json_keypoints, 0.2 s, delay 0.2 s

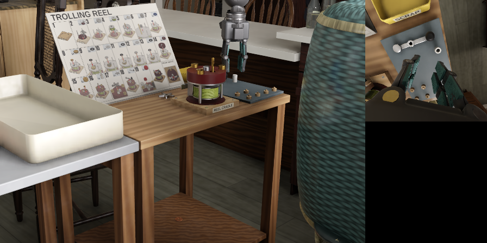R 646 -311 78, 0 0 -100, -63 -78 -1, 40. Camera -363 1101 473, 62 -71 -33, -75 -66 1
{"arm": {"points": [645.3, -312.0, 197.8, 664.6, -288.2, 77.9, 626.9, -334.7, 77.6]}}

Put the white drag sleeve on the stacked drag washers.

{"arm": {"points": [654.0, -340.6, 181.8, 672.3, -316.8, 61.8, 638.0, -365.7, 61.8]}}
